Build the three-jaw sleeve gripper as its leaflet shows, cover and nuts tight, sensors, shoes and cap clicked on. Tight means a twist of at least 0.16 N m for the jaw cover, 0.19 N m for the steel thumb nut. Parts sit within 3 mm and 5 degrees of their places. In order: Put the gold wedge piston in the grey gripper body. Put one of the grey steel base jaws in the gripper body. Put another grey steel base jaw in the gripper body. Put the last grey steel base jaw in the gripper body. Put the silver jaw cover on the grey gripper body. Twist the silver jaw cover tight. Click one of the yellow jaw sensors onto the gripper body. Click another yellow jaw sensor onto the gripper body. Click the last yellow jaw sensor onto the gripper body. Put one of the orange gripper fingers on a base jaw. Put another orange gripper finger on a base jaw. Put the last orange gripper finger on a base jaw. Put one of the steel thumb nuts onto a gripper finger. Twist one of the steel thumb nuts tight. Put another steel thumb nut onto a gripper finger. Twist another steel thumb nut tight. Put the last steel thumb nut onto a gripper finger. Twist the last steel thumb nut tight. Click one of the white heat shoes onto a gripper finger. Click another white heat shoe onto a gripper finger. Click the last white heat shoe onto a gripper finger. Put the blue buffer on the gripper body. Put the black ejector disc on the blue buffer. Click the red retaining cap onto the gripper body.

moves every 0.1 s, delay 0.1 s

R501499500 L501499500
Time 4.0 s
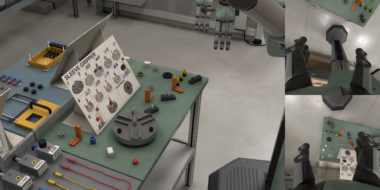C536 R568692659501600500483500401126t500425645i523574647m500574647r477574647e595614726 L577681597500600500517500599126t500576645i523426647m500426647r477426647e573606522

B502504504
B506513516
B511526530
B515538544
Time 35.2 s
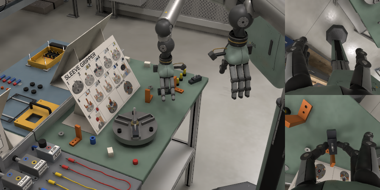C536 R523759619501600496512496401017t500482644i523587641m500517646r477587641e549656683 L571681516500600500477500597126t500576645i523426647m500426647r477426647e597606445

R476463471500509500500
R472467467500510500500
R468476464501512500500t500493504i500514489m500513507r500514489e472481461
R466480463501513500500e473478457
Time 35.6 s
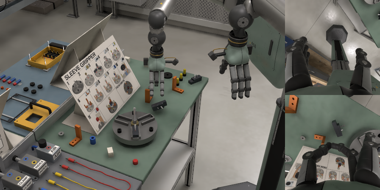C536 R511745607501600496498496400000t500490641i523589640m500502640r477589640e541649673 L571681516500600500476500597126t500576645i523426647m500426647r477426647e597606445

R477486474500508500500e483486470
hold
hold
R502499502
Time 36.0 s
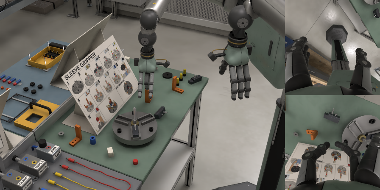C536 R503740598501600497488497401012t500484645i523602630m500514646r477602630e534643661 L571681515500600501477499597126t500576645i523426647m500426647r477426647e597606445

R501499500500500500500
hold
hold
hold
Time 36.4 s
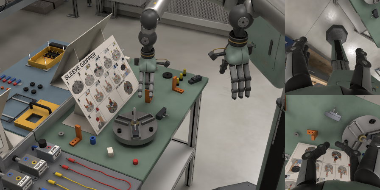C536 R503740598501600497488497401013t500483645i523602629m500514646r477602629e533643661 L571681516500600500477500597126t500576645i523426647m500426647r477426647e597606445

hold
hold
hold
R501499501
